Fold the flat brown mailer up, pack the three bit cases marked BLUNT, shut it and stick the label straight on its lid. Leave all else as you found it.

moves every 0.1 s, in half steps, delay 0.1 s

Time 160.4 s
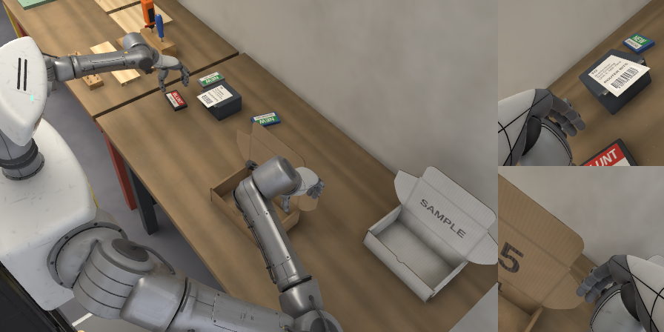C550 R536734417502600501574498567068t512509634i525593636m507593635r489593631e533709314 L434771572502600500414501450069t512492634i524406635m507406635r489406632e346705502

hold
hold
hold
L502498496
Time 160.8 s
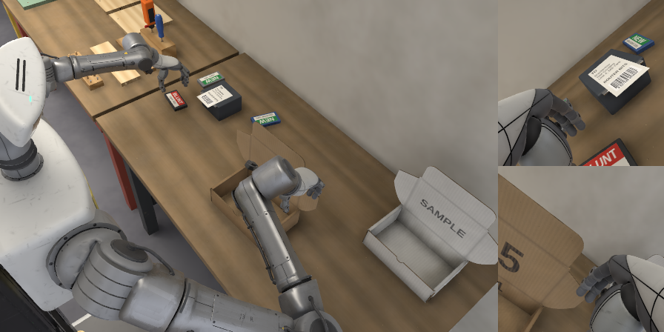C550 R536734416502600501574498567068t512509634i525593636m507593635r489593631e533709314 L434771571502600500414501450069t512492634i524406635m507406635r489406632e346705502

hold
L500498496
hold
hold
L500524496
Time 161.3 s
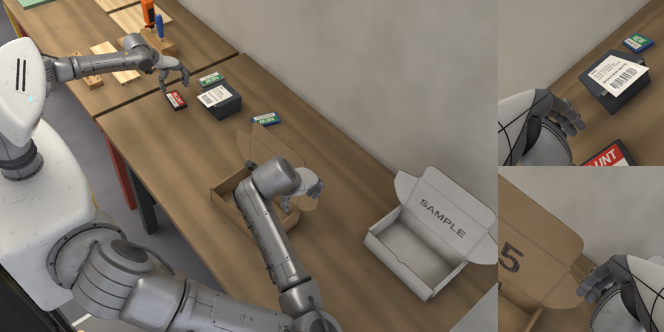C550 R536734416502600501574498567068t512509634i525593636m507593635r489593631e533709314 L434771571502600500414501450069t512492634i524406635m507406635r489406632e346705502

L500552498502500500500
L500564498
L498560498502498500500t500499500i500502500m500502500r500501500
L498546496t501496500i500505500m500505500r500505500
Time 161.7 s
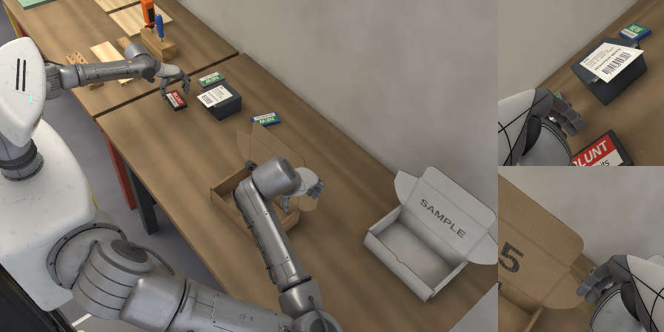C550 R536734416502600501574498567068t512509634i525593636m507593635r489593631e533709314 L435782572502600501414502449069t512491634i524406635m507406635r489406632e349710500

L498530496
L500512498t501496500i500505500m500505500r500505500
Lt501496500i500505500m500505500r500505500
Lt501496500i500505500m500505500r500505500
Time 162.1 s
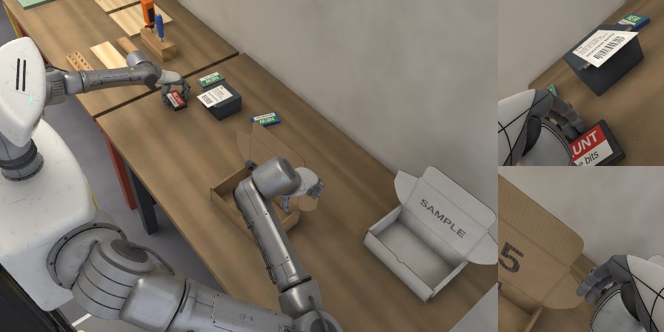C550 R536734416502600501574498567068t512509634i525593636m507593635r489593631e533709314 L434788572501600501414502449059t512487634i524412635m507412635r489411632e352714499

Lt501496500i500505500m500505500r500505500
Lt500501500i500505500m500505500r500505500
Lt500496500i500502500m500501500r500505500
Lt501486498i500505499m500502499
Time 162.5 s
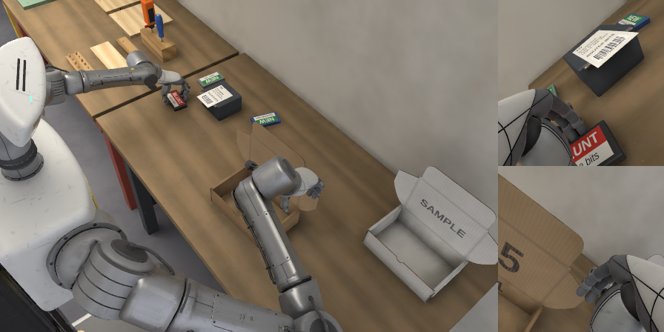C550 R536734416502600501574498567068t512509634i525593636m507593635r489593631e533709314 L435788572501600501414502449054t512487634i524417636m507417636r489417632e352714499

Lt502476497i500508499m500503499
Lt502476496i500510498m500505498r500503499
Lt502476496i499512498m500507498
Lt502477496i499513498m500508498
Lt502477496
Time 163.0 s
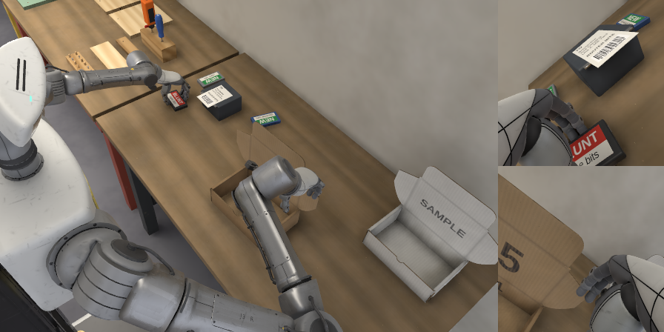C550 R536734416502600501574498567068t512509634i525593636m507593635r489593631e533709314 L435788571501600501414502449051t513484634i525417635m507417635r489417631e352714499

Lt502477496
Lt502477496
L498496496t502477496m499507499
L498494496t502477496
Lt502477496
Lt502477496
Lt502477496
Lt502477496
L500472498t502477496
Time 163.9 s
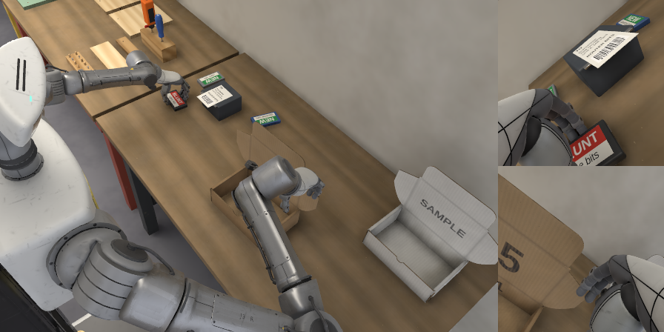C550 R536734416502600501574498567068t512509634i525593636m507593635r489593631e533709314 L434788571501600501414502449051t513484634i525417635m506417635r489417631e352714499

L500428498t501477496
L499410478t501477496
L500426442500498500500t501477496
L504450412500496500500t501476496
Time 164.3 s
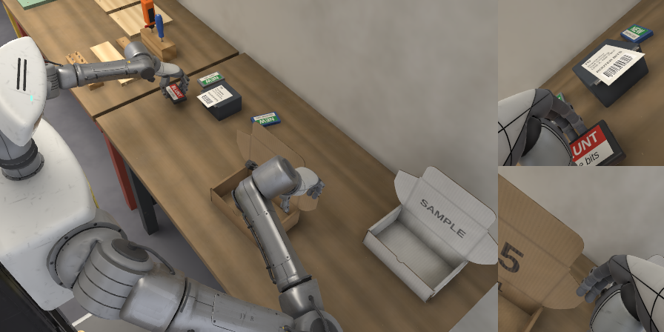C550 R536734417502600501574498567068t512509634i525593636m507593635r489593631e533709314 L434777570501600501414502449051t513484634i525417635m506417635r489417631e347709500

L511466398500494500500t501476496
L519474395t501476496
L527476396498496500500t501476496
L531476394498496500500t501476496
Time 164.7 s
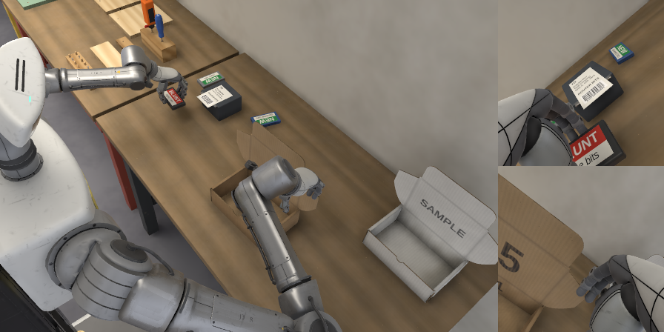C550 R536734416502600501574498567068t512509634i525593636m507593635r489593631e533709314 L436768550501600502416502446051t513484634i525417635m506417635r489417631e336710495

L535476394498496500500t501476496
L537474396498496500500t501476496
L541476398t501476496
L545478401500498500500t501476496
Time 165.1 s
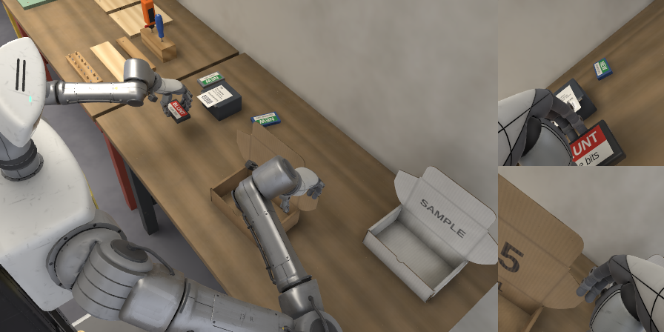C550 R536734416502600501574498567068t512509634i525593636m507593635r489593631e533709314 L443764528502600502418502443051t513484634i525417635m506417635r489417631e336716491

L548478403500496500500t501476496
L550480403t501476496
L552480403498498500500t501476496
L552482405500496500500t501476496
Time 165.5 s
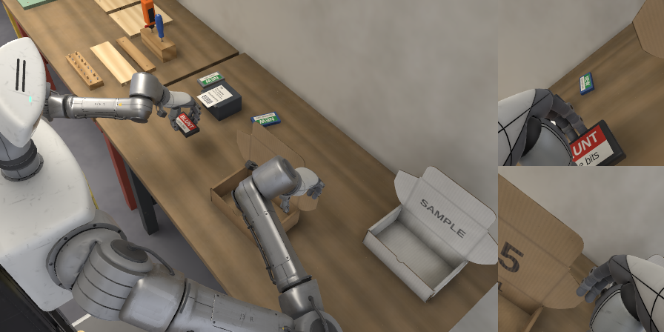C550 R536734416502600501574498567068t512509634i525593636m507593635r489593631e533709314 L453759508502600502419503441051t513484634i525417635m506417635r489417631e344725488

L554484407t501476496
L558488410500498502500t501476496e589536488
L560490410498498502500t501476496m500507499e595534484
L562492412498496500500t501476496e598534476
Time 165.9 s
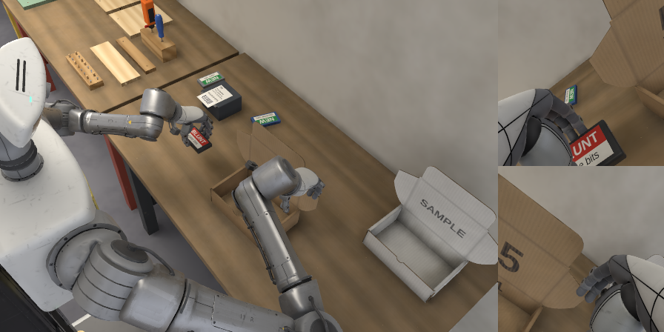C550 R536734416502600501574498567068t512509634i525593636m507593635r489593631e533709314 L465756488501600502421503439051t513484634i525417635m506417635r489417631e361734485

L564494412t501476496e598530468
L566496414500498500500t501476496m500507498e599524464
L568500416500498500500t501476496e599520460
L570506418500498500500t501476496e595518456
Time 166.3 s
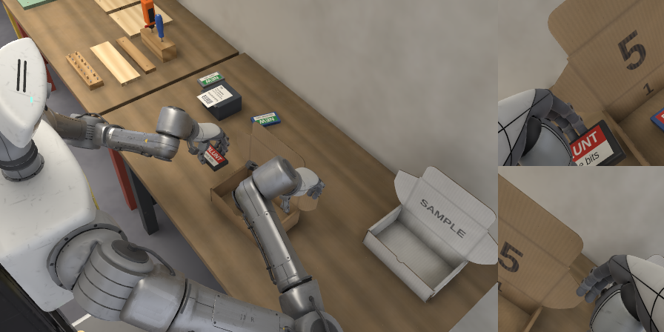C550 R536734416502600501574498567068t512509634i525593636m507593635r489593631e533709314 L479756469501600502423502437051t513484634i525417635m507417636r489417631e382741478

L571510421498496500500t501476496e591512454
L573512425t501476496
L575516429500498498500t501476496
L572530437500496498500t501476496
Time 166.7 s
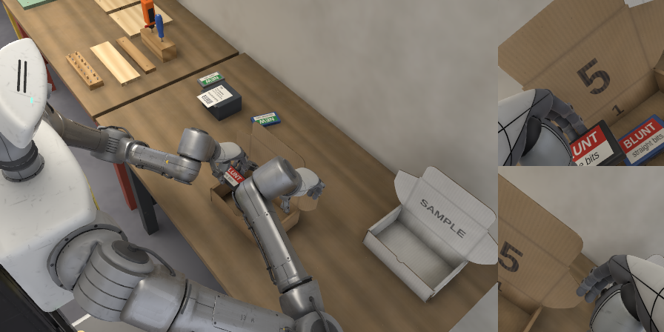C550 R536734416502600501574498567068t512509634i525593636m507593635r489593631e533709314 L495758452501600501424501435051t513484634i525418635m507417635r489417631e401744468

L564546448t501476496
L546562469t501476496e526502474
L523576491t501476496e499506490
L506572506t501476496e486510495
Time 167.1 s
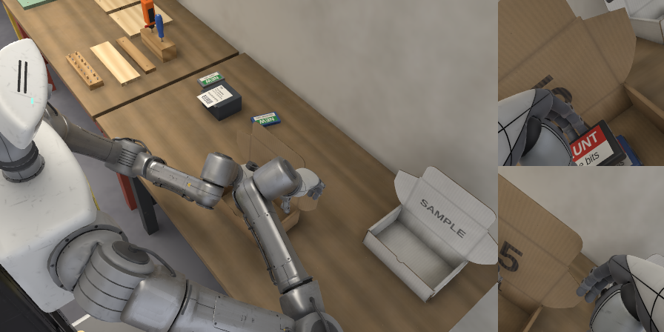C550 R537734416502600502574498567068t512509634i525593636m507593635r489593631e533709314 L509768440501600502425502433051t513484634i525418635m507417635r489417631e413745458

L498552506t501476496e484510495
L496528504500500498500t500488498i499506499m500503499r500502500e492504497
L496512502t500499500i500501500m500501500r500501500
Lt500501500i500499500m500499500r500499500
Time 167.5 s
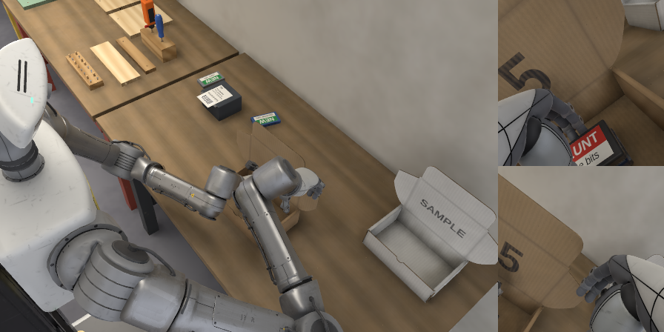C550 R536734416502600502574498567068t512509634i525593636m507593635r489593631e533709314 L510779441501600502425502433051t513484634i525417635m507417635r489417631e410746457

hold
Lt500499500i500499500m500499500r500498500
Lt500501500i500499500m500499500r500498500
Lt499504500i500494500m500495500r500495500
Lt499507500i500492500m500492500r500492500
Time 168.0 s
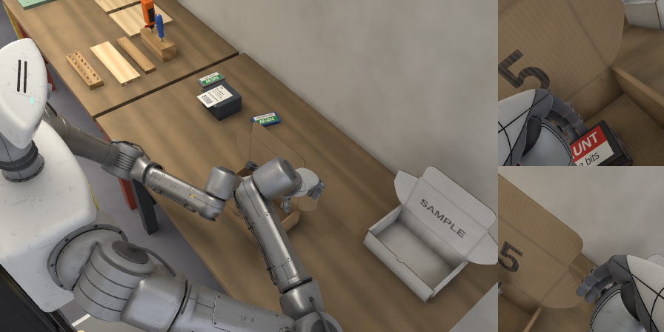C550 R536734416502600502574498567068t512509634i525593636m507593635r489593631e533709314 L510780441501600502425502433056t512487634i525415635m507415635r489415632e410747457

Lt499504500
hold
Lt500499500
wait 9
L496500502
hold
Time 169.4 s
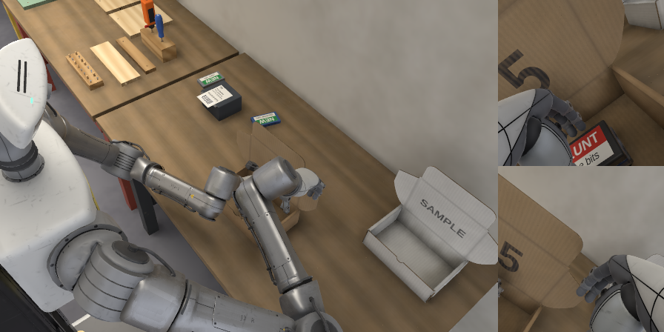C550 R536734416502600502574498567068t512509634i525593636m507593635r489593631e533709314 L510780441501600502425502433067t512491634i525408635m507408635r489407632e410747457

hold
hold
R508504499511500509500t501504500i500497500m500496500r500497500 L494454498t500497500i500503500m500504500r500503500
R518508497523502518500t501507500i500494500m500493500r500493500 L488410497t501494500i500507500m500507500r500507500
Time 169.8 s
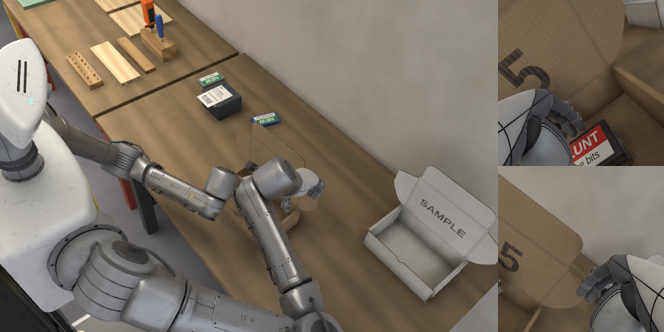C550 R537734416501600503574498567068t512509634i525593636m507593635r489593631e533709314 L510779441501600502425502433067t512491634i525408635m507408635r489407632e410747457

R524510494527502522500t502510500i500491500m500490500r500490500 L478402505494498496500t501491500i500510500m500510500r500510500e505488518
R525510492526502524500t502511501i500489500m500489500r500489500 L467420518489498489500t502489500i500511500m500511500r500511500e480494529
R526510494526502524500t502510501i500489500m500489500r500489500 L453440541481498481500t502490500i500511500m500511500r500511500
R524510496529504522500t501509500i500489500m500489500r500489500 L442458558476498476500t502490500i500511500m500511500r500511500
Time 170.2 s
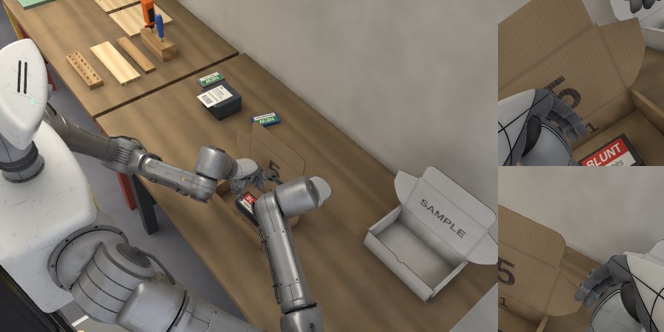C550 R542736416484596521575498566045t514520634i525582636m507581635r489581631e529712303 L505761443508600496426503433045t513481634i525419635m507420636r489419632e409745461

R524510494529504522500t501509500i500494500m500495500r500495500 L437468568474498474500t502490500i500505500m500505500r500506500
R527512492527502522500t501504500i500494500m500495500r500495500 L437472570474496474500t501497500i500505500m500505500r500505500
R527512492527502522500t501503500 L441476570474496474500t501497500e390500525
R524512494527502522500t500502499i500496499 L445480573474498474500t500498499m500502499
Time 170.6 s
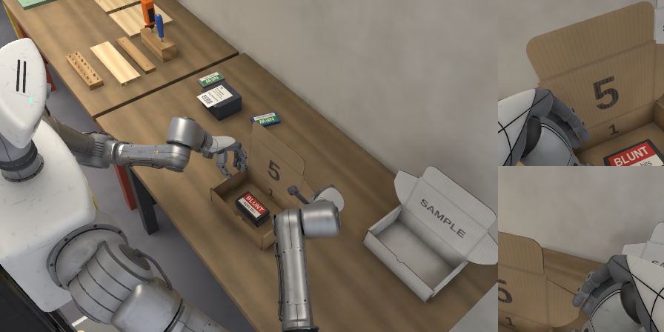C550 R547739415469586540577497564028t515529634i525573636m507573636r489573631e524716294 L493754457526594477428503430028t515472634i525428636m507428636r489428632e387748467

R524514496527504522500t501510497i499493498m500496498 L449484575474498474500t501490498i500506499m500503499
R522514497527504522500t500501500i500499500m500499500 L455486573474496474500t500498500i501500500m499500500
R522516499526502524500i500502501 L461488572474496472500t500496499i500503499m500502500
R520518501526502524500 L469490568476496472500t499504501i500497500m500499500
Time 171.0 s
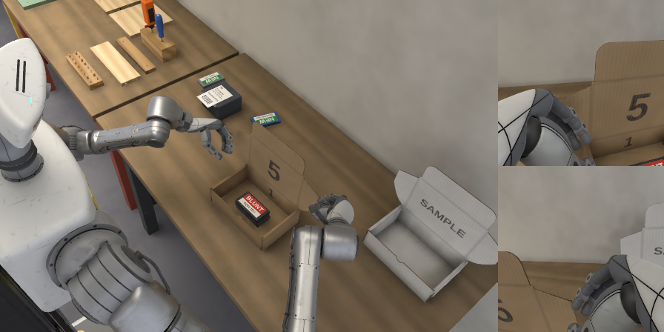C550 R552741415457570557578498562019t516534633i524568635m507570635r489571631e519719289 L484750472543580459430502429019t516466633i525431635m506430635r489429632e365746471

R520520503527504522500 L482494563476496474500m500499500
R518524507527504522500 L492496560474496474500
R513526511527502522500 L502498554474496474500
R511524513525502522500e493522522 L515500547474496472500
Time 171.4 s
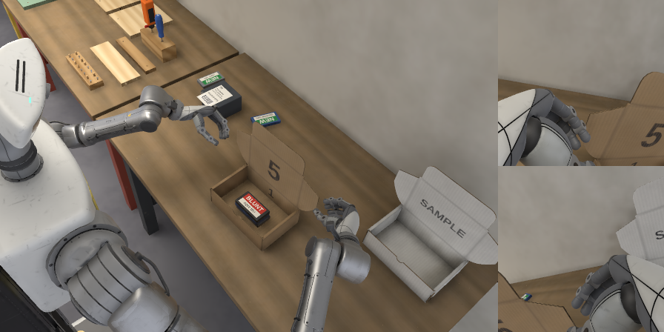C550 R556745417447549570580499561023t515531634i525571636m507570635r489571631e517722289 L482748485558561447432501427024t515469634i525429635m506430635r489429632e353744471

R505514508515502513500e497516518 L529502540474496472500
R500504504506502504500 L538502531476496476500
L525500516485498485500
L508500503
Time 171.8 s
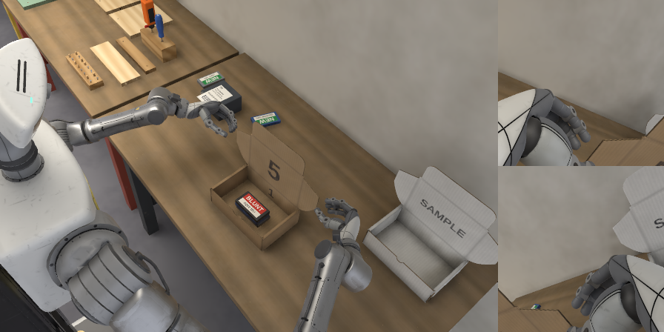C550 R558748419445537575580499560023t515531634i525571636m507570635r489571631e516725292 L490748493569538438433500426024t515469634i525429635m506429635r489429632e356744473

hold
hold
hold
L498498500
Re493514510
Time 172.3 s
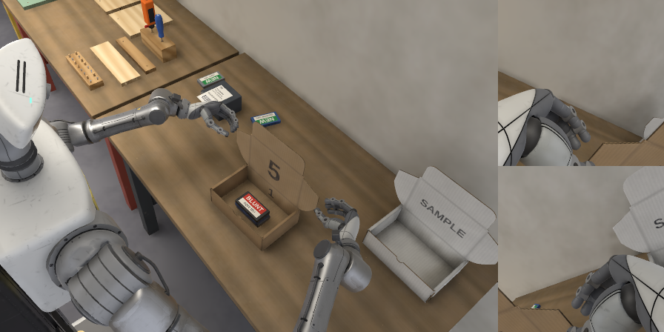C550 R557748419445537575580499559023t515531634i525571636m507570635r489571631e516725292 L490748493569538438433500425024t515469634i525429635m506429635r489429632e356744473

Re474540522
Re460558533
Re455560543
Re455558549
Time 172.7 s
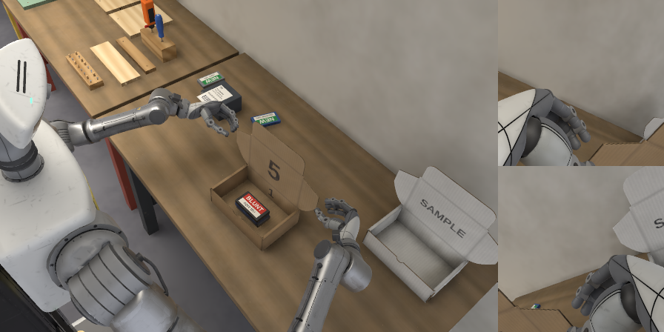C550 R557748419445537575580500560023t515531634i525571636m507570635r489571631e511732295 L490748493569538438433500425024t515469634i525429635m506429635r489429632e356744473

Re454554555
Re467538544
hold
hold
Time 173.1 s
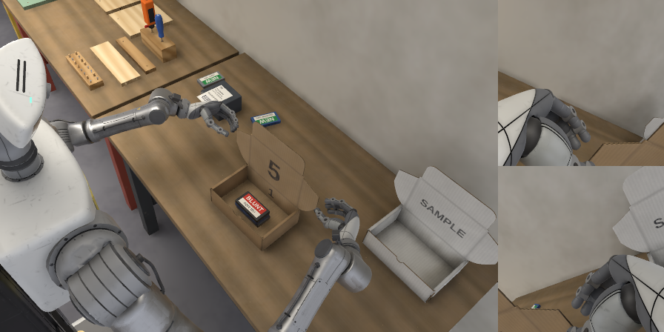C550 R557748419445537575580500559023t515531634i525571636m507570635r489571631e501743305 L490748493569538438433500425024t515469634i525429635m506429635r489429632e356744473

R478512523500502500500 L526510476500496500500
R461522546500506500500 L547522457500494500500e547534461
R470516536 L536518466e522502503
R485504513 Le488462553
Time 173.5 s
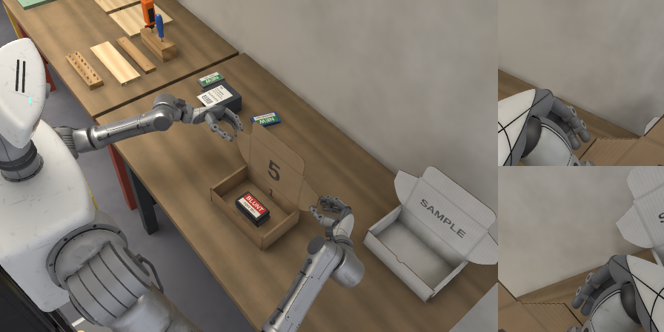C550 R554750424447538576582500558023t515531634i525571636m507570635r489571631e499746308 L495750488570538440435500424024t515470634i525429635m506429635r489429632e361747468

Le477444573
Le484442567
Le490446557
Le497452548
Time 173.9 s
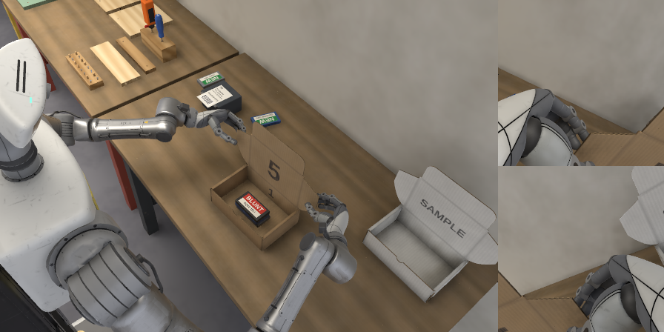C550 R552751426447538576582500557023t515531634i525571636m507570635r489571631e497747309 L496751487571538440435500424024t515470634i525429635m506429635r489429632e357735483

Le501460540
Le504464534
Le506470528
Le506474524
